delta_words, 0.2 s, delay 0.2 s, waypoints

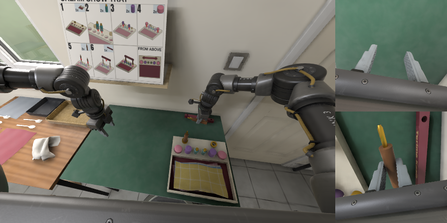R 198 581 436, -10 100 2, 15 -1 99, 21. L -302 493 312, 0 100 0, 15 0 99, 55. Base. Head 3 49. Camera 1444, 0 75 66, 100 0 0

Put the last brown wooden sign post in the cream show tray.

R right 15 up 15 near 15 tipaway 2 tipleft 11 close 6 L right 0
